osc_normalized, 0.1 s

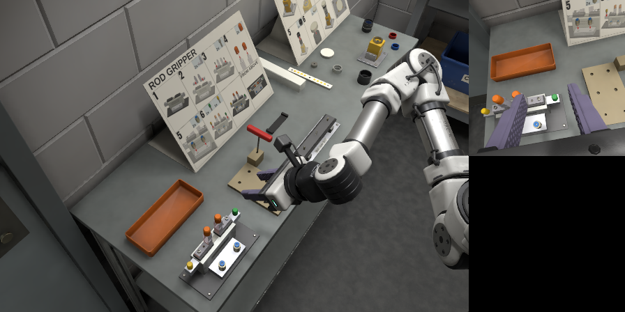R 583 237 1123, 68 25 -69, 34 -94 -1, 50. Base. Camera 199 556 1854, 51 -35 -78, -56 -83 0

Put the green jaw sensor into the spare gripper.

[-0.004, -0.001, 0.018, 0.000, 0.000, 0.000, 0.10, 0.000, 0.000, 0.000]
